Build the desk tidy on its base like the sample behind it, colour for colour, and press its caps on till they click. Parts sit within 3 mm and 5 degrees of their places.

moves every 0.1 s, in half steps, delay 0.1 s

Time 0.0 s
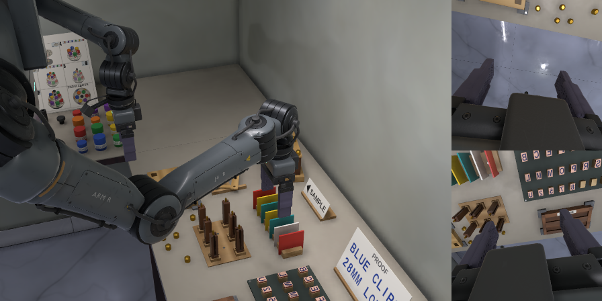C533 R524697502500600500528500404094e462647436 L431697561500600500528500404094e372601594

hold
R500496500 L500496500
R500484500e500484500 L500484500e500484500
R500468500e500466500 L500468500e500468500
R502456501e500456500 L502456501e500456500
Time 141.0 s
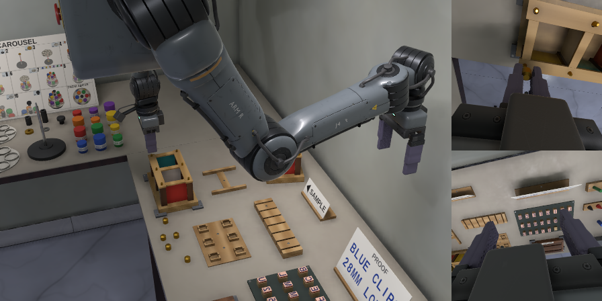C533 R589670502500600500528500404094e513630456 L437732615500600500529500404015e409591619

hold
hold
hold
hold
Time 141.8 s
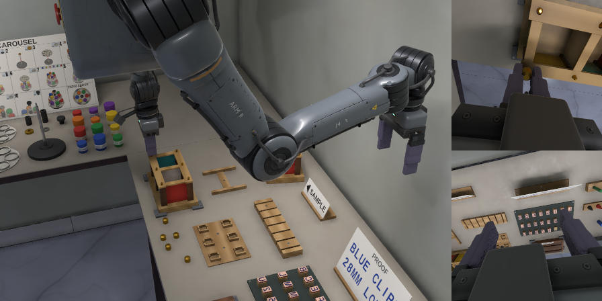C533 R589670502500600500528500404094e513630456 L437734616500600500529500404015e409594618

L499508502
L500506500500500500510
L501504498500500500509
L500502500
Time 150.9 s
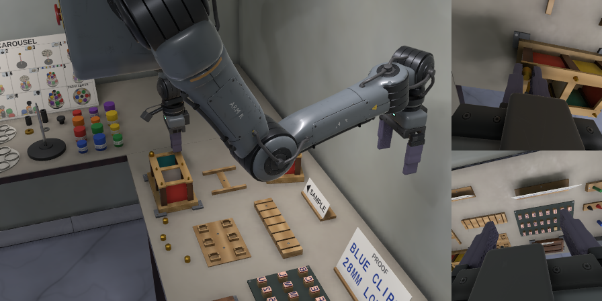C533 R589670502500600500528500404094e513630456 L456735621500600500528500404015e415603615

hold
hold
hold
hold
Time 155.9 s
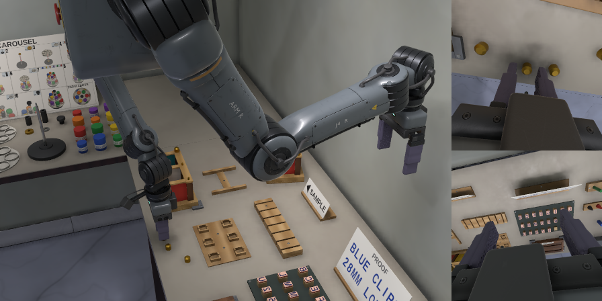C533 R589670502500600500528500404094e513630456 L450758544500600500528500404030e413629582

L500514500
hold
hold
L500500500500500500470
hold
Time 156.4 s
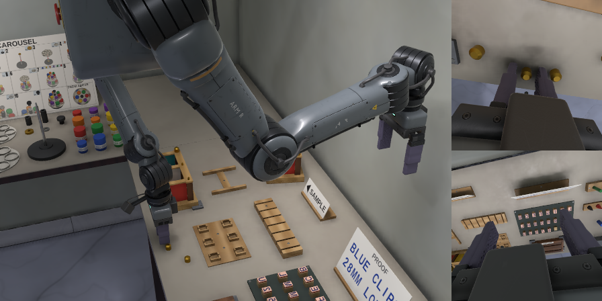C533 R589670502500600500528500404094e513630456 L450759544500600500528500404030e413630580

L500502500
hold
hold
hold
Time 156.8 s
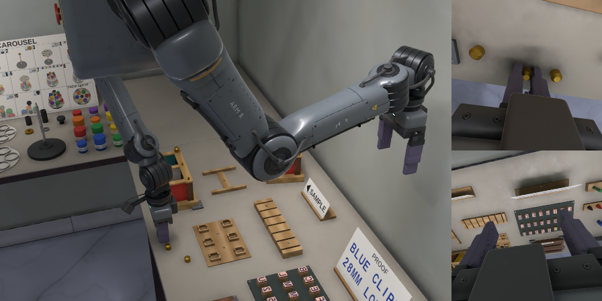C533 R589670502500600500528500404094e513630456 L450760544500600500528500404015e413630580

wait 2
L501480506
L502460514
L506444539
L514434559
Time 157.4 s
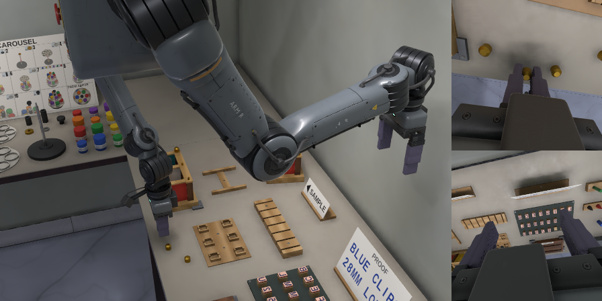C533 R589670502500600500528500404094e513630456 L451754547500600500528500404015e411628583

L518430575
L517430579
L517434582e496444566
L518440585e506446564
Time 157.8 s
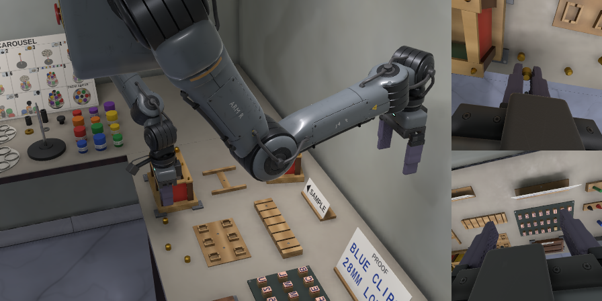C533 R589670502500600500528500404094e513630456 L454737565500600500528500404015e407614600

L519456590
L519474596
L523486601
L523490601
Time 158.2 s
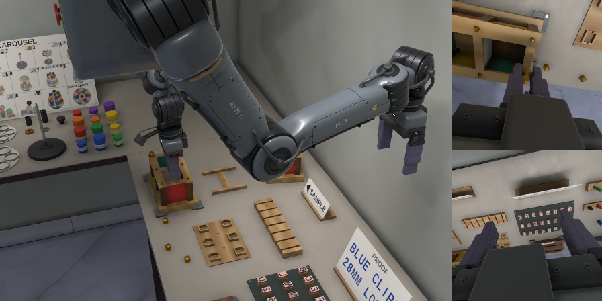C533 R589670502500600500528500404094e513630456 L458730583500600500528500404015e409607609

L521500590
L516512573
L508520543
L504522515
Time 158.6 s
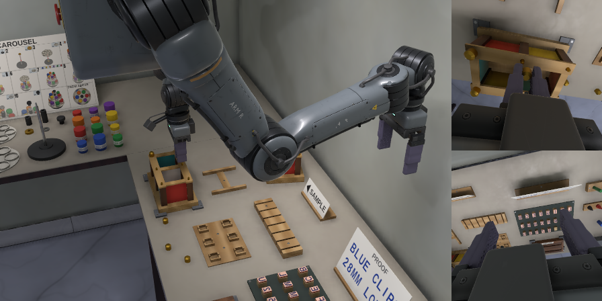C533 R589670502500600500528500404094e513630456 L462731601500600500528500404015e412604613

L500514500
L500504500
hold
hold
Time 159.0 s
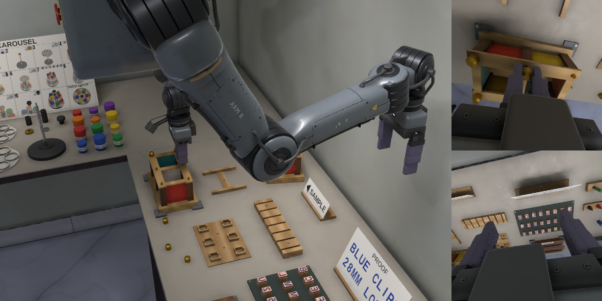C533 R589670502500600500528500404094e513630456 L462733602500600500528500404015e413606612

hold
L500504500
L500506500
L500508500
L500508500
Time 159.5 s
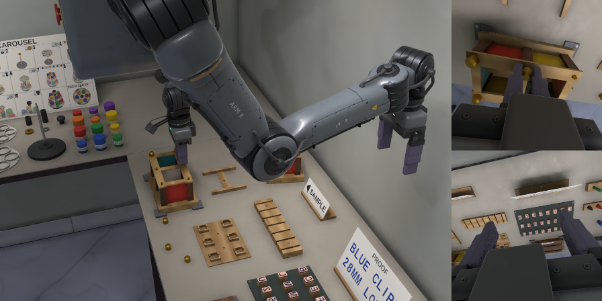C533 R589670502500600500528500404094e513630456 L462734602500600500528500404015e413606612

L500508500
L500506500500500500510
L500504500500500500509
hold
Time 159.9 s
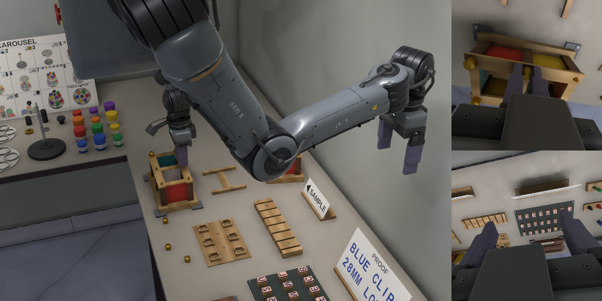C533 R589670502500600500528500404094e513630456 L462736602500600500528500404015e414607611

L500502500
hold
hold
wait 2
L500484500
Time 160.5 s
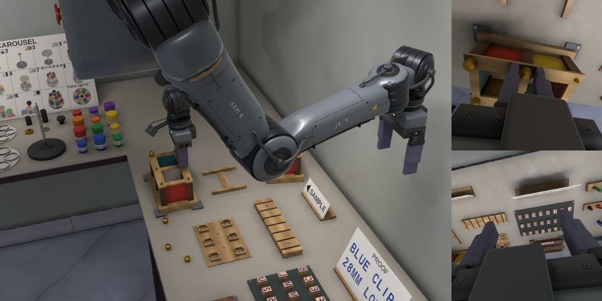C533 R589670502500600500528500404094e513630456 L462736602500600500528500404024e414608611

L500470500500500500476
L499478502
hold
hold
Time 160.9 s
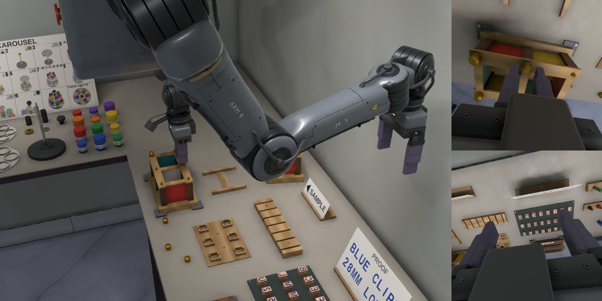C533 R589670502500600500528500404094e513630456 L462732602500600500528500404017e413605613

hold
hold
hold
L500506497
L500512497
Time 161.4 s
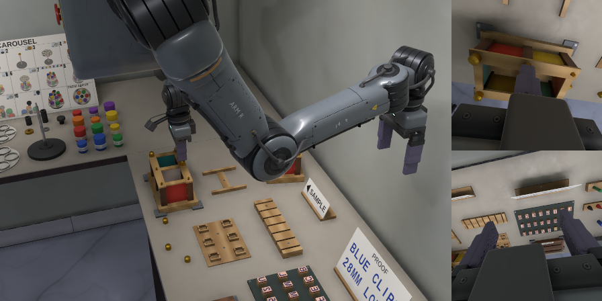C533 R589670502500600500528500404094e513630456 L462732602500600500528500404000e413605613

L498516496
L495518496
hold
hold
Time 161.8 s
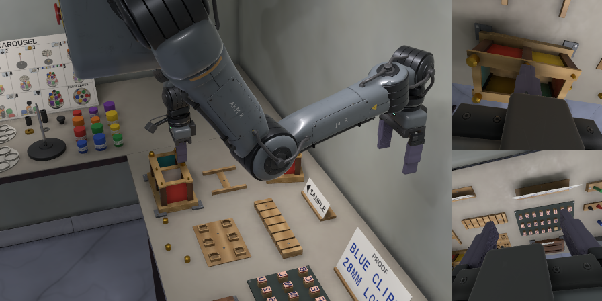C533 R589670503500600500528500404094e513630456 L462733602500600500528500404000e413606612

L495518496
hold
L496514495
L496494492
L495474484499500502530
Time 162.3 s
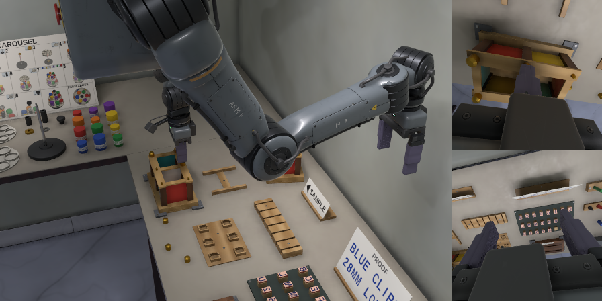C533 R589670502500600500528500404094e513630456 L462733602500600500528500404000e413606612

L494470461500500500500
L492482433
L488504405
L488520395
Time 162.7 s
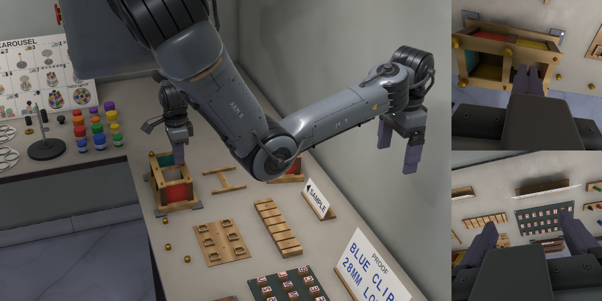C533 R589670502500600500528500404094e513630456 L460729590500600500528500404011e411604612

L489528393e493542458
L488530395
L490536399
L486542396
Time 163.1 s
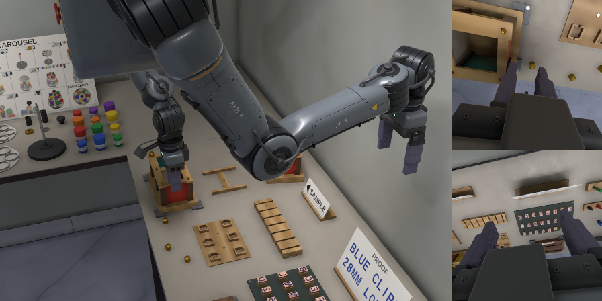C533 R589670502500600500528500404094e513630456 L458735567500600500528500404030e409613603

L487544399
L489546403
L491548407
L491550414
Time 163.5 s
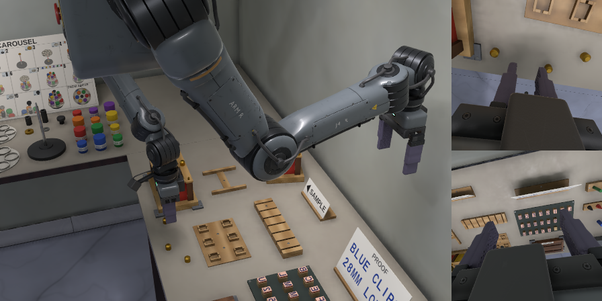C533 R589670502500600500528500404094e513630456 L456745545500600500528500404030e409624589

L494546444
L498538476
L498522496
hold
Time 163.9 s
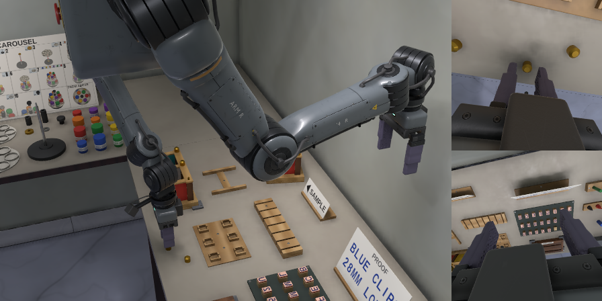C533 R589670502500600500528500404094e513630456 L455755535500600500528500404030e414631578

hold
hold
L500514500e511506498
L500526500
L501524498
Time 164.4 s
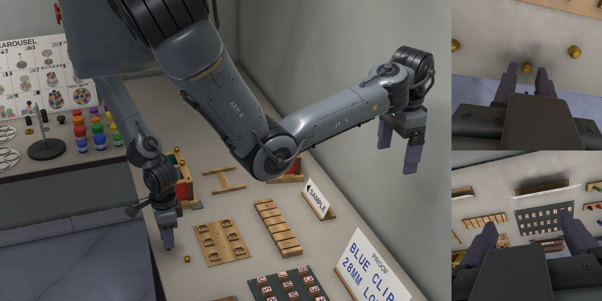C533 R589670502500600500528500404094e513630456 L454756535500600500528500404030e415632577

L501514498
hold
hold
L498500499500500500470
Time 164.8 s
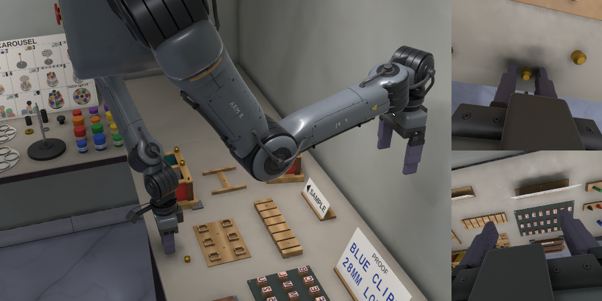C533 R589670502500600500528500404094e513630456 L455760535500600500528500404030e417633575

hold
L500502500
hold
hold
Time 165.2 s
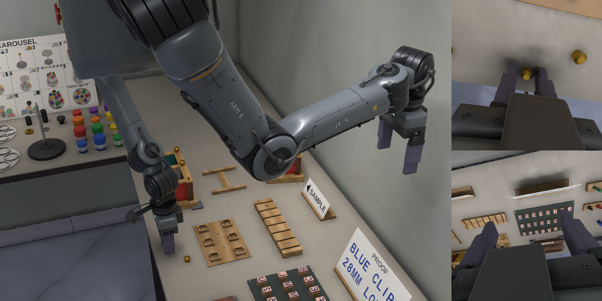C533 R589670502500600500528500404094e513630456 L455760535500600500528500404030e417633575

hold
hold
hold
L499478504
L497456515
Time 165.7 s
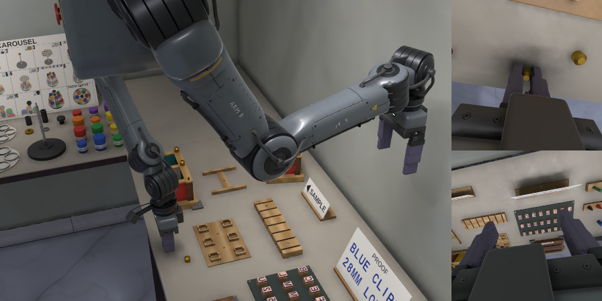C533 R589670502500600500528500404094e513630456 L455759535500600500528500404015e416633576

L490444545
L487438569
L485438585
L486440591e476438577
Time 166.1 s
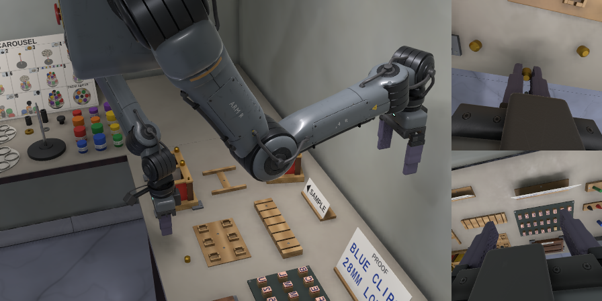C533 R589670502500600500528500404094e513630456 L453748543500600500528500404015e410626586

L485440593e484434577
L483442594e487430572
L482452596e495430565
L483464599
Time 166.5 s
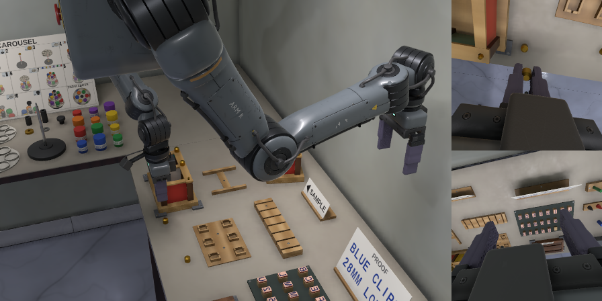C533 R589670502500600500528500404094e513630456 L449735563500600500528500404015e405611602

L484476604
L481488605
L482500596
L485512578
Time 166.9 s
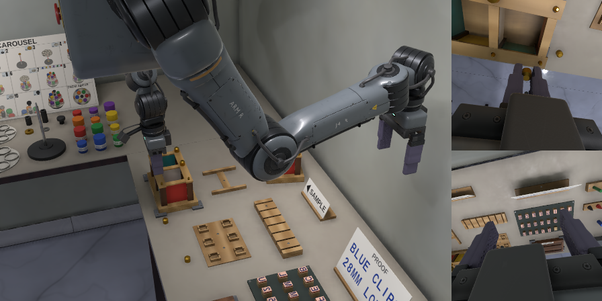C533 R589670502500600500528500404094e513630456 L444729588500600500528500404015e407596615

L493520544
L498524516
L500516500
hold
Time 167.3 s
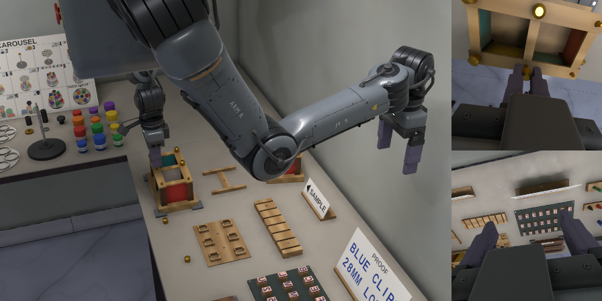C533 R589670502500600500528500404094e513630456 L443733596500600500528500404015e407597615

L499500502
hold
hold
hold
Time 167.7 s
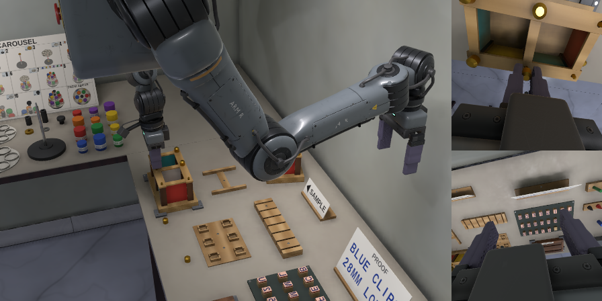C533 R589670502500600500528500404094e513630456 L443734596500600500528500404015e407598614

L500502500
L500504500
L500506500
L500508500
L500508500
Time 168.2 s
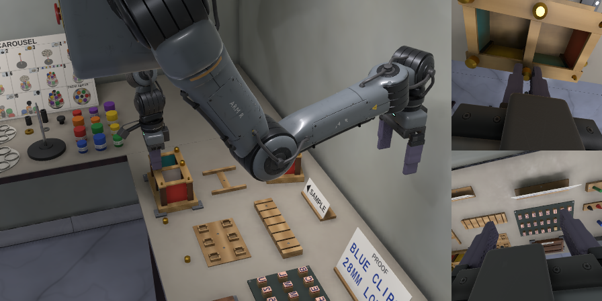C533 R589670502500600500528500404094e513630456 L443735596500600500528500404015e407599614

L500508500
L500506500500500500510
L500504500500500500509
hold
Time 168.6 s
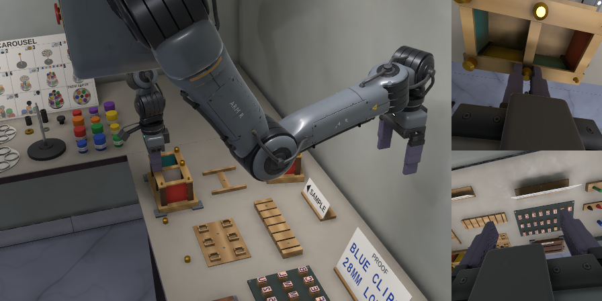C533 R589670502500600500528500404094e513630456 L443736596500600500528500404015e407600613

hold
L500500500
hold
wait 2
L500484500
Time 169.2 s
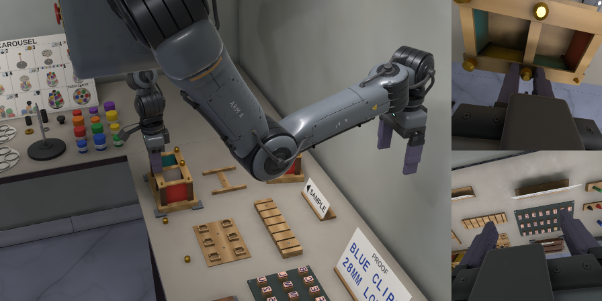C533 R589670502500600500528500404094e513630456 L443736596500600500528500404024e407600613

L500470500500500500476
L499478502
hold
L500500497
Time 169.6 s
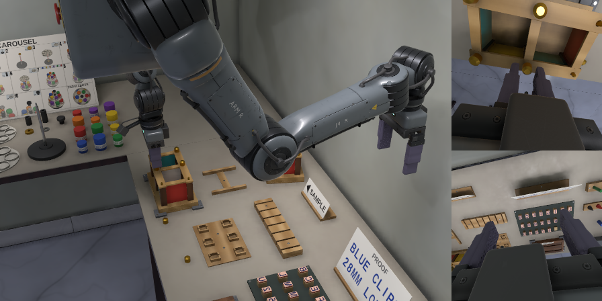C533 R589670502500600500528500404094e513630456 L443732597500600500528500404024e407597615

hold
hold
L500502500
L500508500
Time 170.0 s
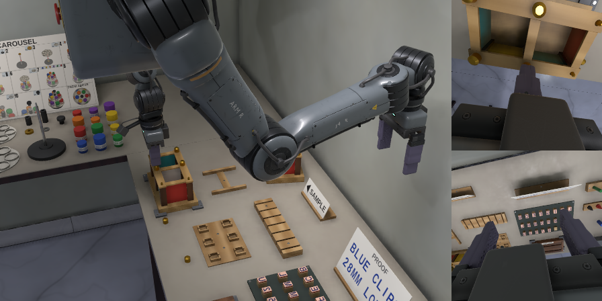C533 R589670502500600500528500404094e513630456 L443732596500600500528500404000e407597615

L498512499
L498514496
L496518495
L496520495
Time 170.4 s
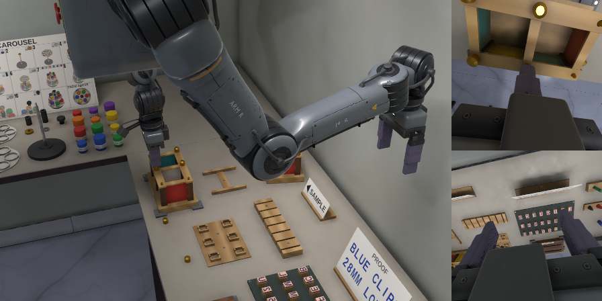C533 R589670503500600500528500404094e513630456 L443733596500600500528500404000e407598614

hold
hold
L499496492
L502476484500500500530
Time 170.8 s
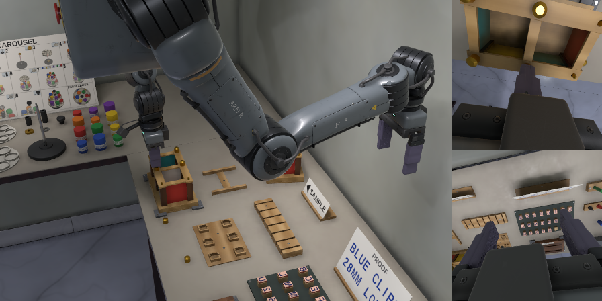C533 R589670503500600500528500404094e513630456 L443733596500600500528500404000e407598614

L513468462
L521478436
L530498411
L534514401e501556461
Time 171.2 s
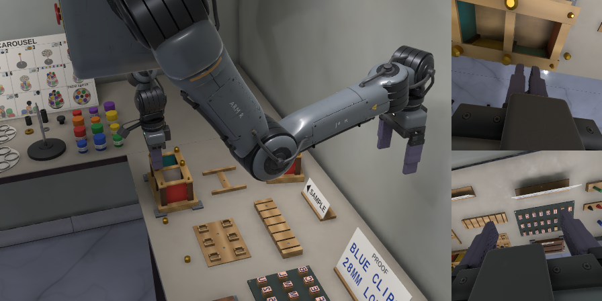C533 R589670502500600500528500404094e513630456 L446729586500600501528501404018e406597614

L536524400
L534528401
L533530400
L534534401
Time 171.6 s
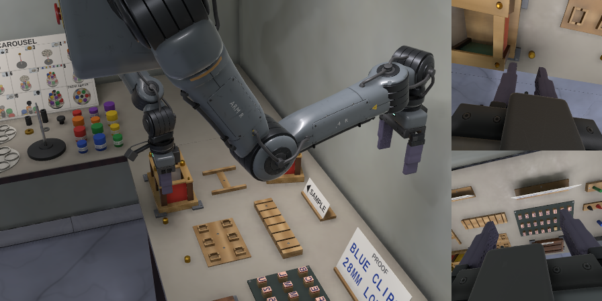C533 R589670502500600500528500404094e513630456 L454734564500600500528500404030e407611604

L533536403
L533536403
L533536403e536554437
L532536405e540550438
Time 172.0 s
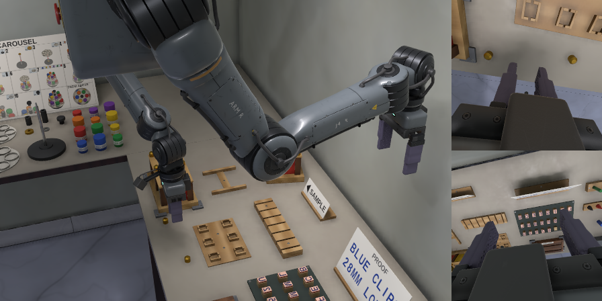C533 R589670502500600500528500404094e513630456 L462743540500600500528500404030e413628586

L530540411e543546435
L526542420e543540435
L518540449e535526449
L508536476
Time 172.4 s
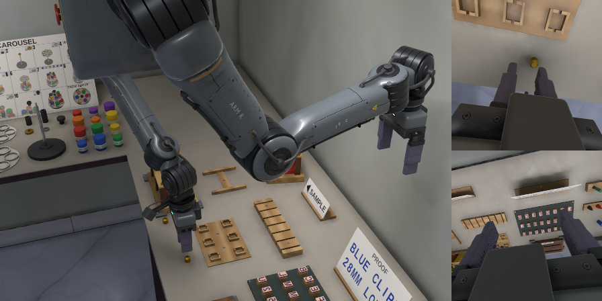C533 R589670502500600500528500404094e513630456 L468752523500600500528500404030e422636572

L501522496
hold
hold
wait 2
L500514500
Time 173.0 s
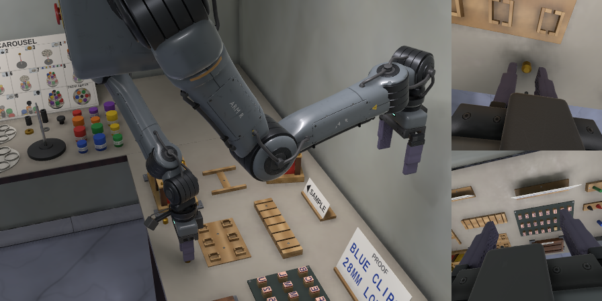C533 R589670502500600500528500404094e513630456 L468755522500600500528500404030e424637570

L500528500
L500524500
L500514500
L499506502
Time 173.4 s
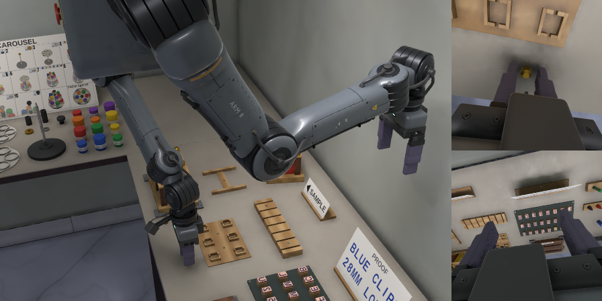C533 R589670502500600500528500404094e513630456 L468759522500600500528500404030e426638568

hold
L500500500500500500470
hold
hold
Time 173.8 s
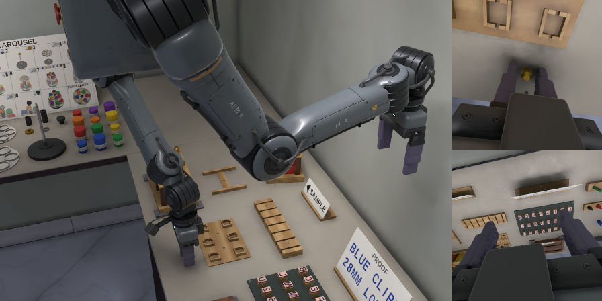C533 R589670502500600500528500404094e513630456 L468760522500600500528500404030e426638567

hold
hold
hold
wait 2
L499482504
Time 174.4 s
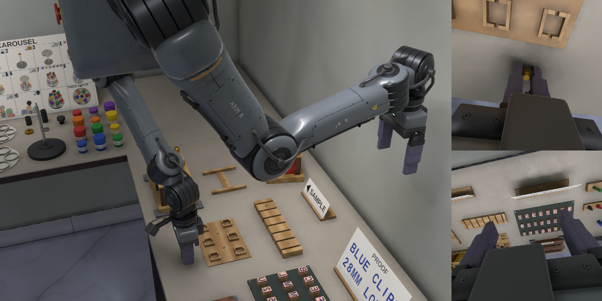C533 R589670502500600500528500404094e513630456 L468760522500600500528500404015e426638567

L501462513
L499452542
L499450569
L500454589e468466568
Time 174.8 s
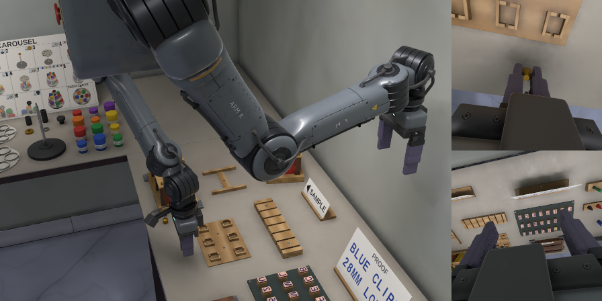C533 R589670502500600500528500404094e513630456 L468751528500600500528500404015e420634577

L501458594e472464566
L501460597e475460561
L501460597e477458555
L501462597e481458553
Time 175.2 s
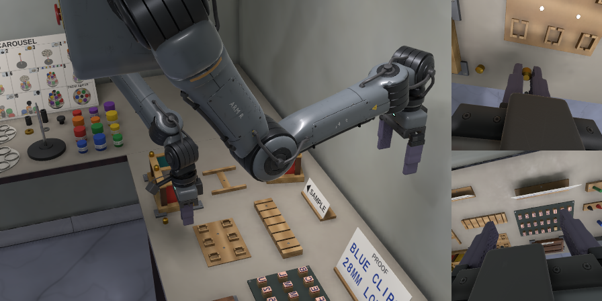C533 R589670502500600500528500404094e513630456 L468743546500600500528500404015e415627587

L501462597e484458553
L501460597e490456552
L501462594e494456550
L501476584
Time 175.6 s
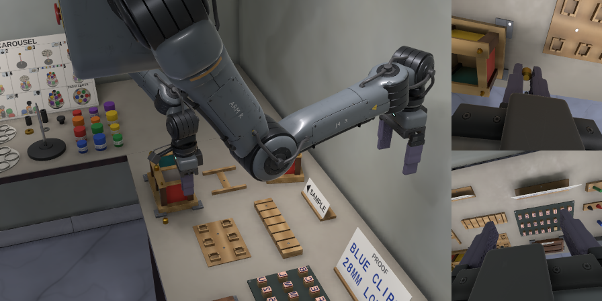C533 R589670502500600500528500404094e513630456 L468734568500600500528500404015e411618599

L499492569
L499508539
L501516516
L500514503
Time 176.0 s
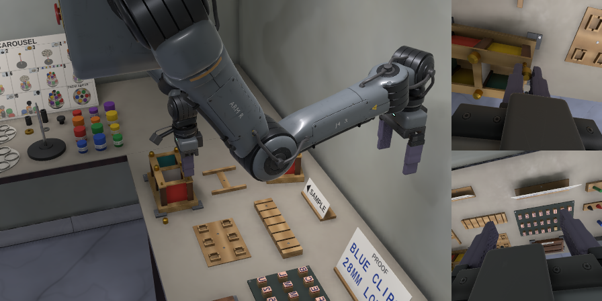C533 R589670502500600500528500404094e513630456 L468732583500600500528500404015e412613605

hold
hold
hold
hold
